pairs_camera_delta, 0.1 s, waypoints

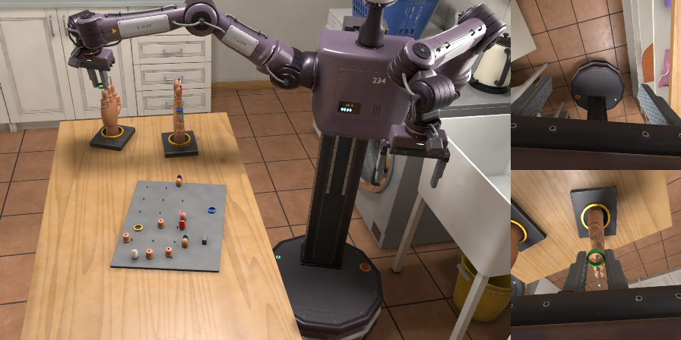R -475 -266 1536, -1 64 77, -98 -15 11, 22. L 333 18 1100, -6 80 59, -99 -11 5, 110. Base. Camera 1829, 6 -81 -59

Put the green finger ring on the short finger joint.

R: position x=-4 y=+36 z=+21 rotation rx=-0.6 ry=+0.0 rz=+0.0 grip=-22 | L: position x=+0 y=+0 z=+0 rotation rx=+0.0 ry=+0.0 rz=+0.0 | base forward=+0 left=+0 turn_left=+0.0
